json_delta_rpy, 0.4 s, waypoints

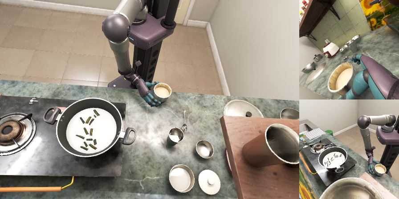R 190 368 891, -68 65 -34, 70 72 0, 96, tips 15 -22 117, 21 117 117, 4 118 117, -12 118 115, -29 115 94. Camera 705 640 1724, -45 -28 -85, -70 70 14

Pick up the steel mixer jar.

{"arm": {"position": {"x": -16.1, "y": 14.5, "z": -2.7}, "rotation": {"roll": -0.1, "pitch": 0.0, "yaw": 0.0}, "thumb": {"thumb_x": 0.1, "thumb_y": 5.8, "thumb_z": 3.0}, "index": {"index_x": 0.0, "index_y": -5.3, "index_z": 3.2}, "middle": {"middle_x": 0.0, "middle_y": -4.4, "middle_z": 3.3}, "ring": {"ring_x": 0.0, "ring_y": -2.9, "ring_z": 2.1}, "little": {"little_x": 0.0, "little_y": -3.3, "little_z": 2.3}}}
